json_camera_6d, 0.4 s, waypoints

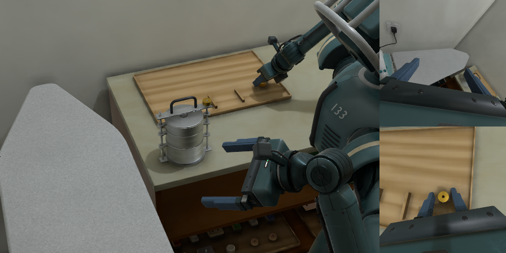R 244 -156 2140, -37 34 86, 79 -38 49, 40. L 54 84 1128, -80 7 59, 33 -77 54, 110. Base. Camera 1199, -2 -80 -60
{"right": {"position": [0.244, -0.156, 2.140], "rotation": [-0.496, -0.859, 0.127, 0.785, -0.382, 0.488], "gripper": 0.040}, "left": {"position": [0.054, 0.084, 1.128], "rotation": [-0.497, -0.630, -0.597, 0.331, -0.773, 0.540], "gripper": 0.110}, "base": [0.000, 0.000, 0.000]}

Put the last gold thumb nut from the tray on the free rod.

{"right": {"position": [0.244, -0.156, 2.140], "rotation": [-0.498, -0.858, 0.129, 0.785, -0.383, 0.487], "gripper": 0.000}, "left": {"position": [0.054, 0.084, 1.128], "rotation": [-0.496, -0.630, -0.597, 0.331, -0.773, 0.541], "gripper": 0.110}, "base": [0.000, 0.000, 0.000]}
